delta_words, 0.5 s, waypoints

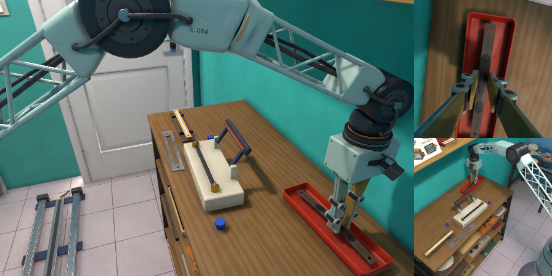R 322 562 517, -1 100 0, -92 -1 -39, 20. Camera 613, -1 52 85, 100 2 0

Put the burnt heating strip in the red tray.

R down 23 tipright 1 close 4
